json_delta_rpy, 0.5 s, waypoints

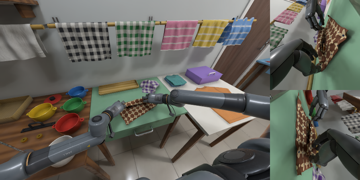R 551 -255 820, 69 8 -72, 22 92 32, 27, tips 17 25 124, 26 69 125, 6 69 124, -13 40 66. L 546 -40 820, 70 -7 -71, -31 87 -39, 27, tips 16 -25 124, 26 -69 124, 6 -69 125, -13 -40 67. Base. Head -17 40. Camera 132 -25 1318, 73 -23 -64, -30 -95 0

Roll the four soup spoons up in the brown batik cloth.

{"right": {"position": {"x": -3.9, "y": -1.0, "z": 9.4}, "thumb": {"thumb_x": 0.1, "thumb_y": -0.4, "thumb_z": 0.0}, "index": {"index_x": -0.1, "index_y": 0.2, "index_z": 0.0}, "middle": {"middle_x": 0.0, "middle_y": 0.2, "middle_z": 0.0}, "ring": {"ring_x": -0.3, "ring_y": 0.0, "ring_z": -0.6}}, "left": {"position": {"x": -3.0, "y": 2.1, "z": 9.9}, "rotation": {"roll": 0.0, "pitch": -0.1, "yaw": 0.0}, "thumb": {"thumb_x": 0.1, "thumb_y": 0.4, "thumb_z": 0.0}, "index": {"index_x": -0.2, "index_y": -0.3, "index_z": 0.0}, "middle": {"middle_x": 0.0, "middle_y": -0.2, "middle_z": 0.0}, "ring": {"ring_x": -0.2, "ring_y": -0.2, "ring_z": -0.6}}}
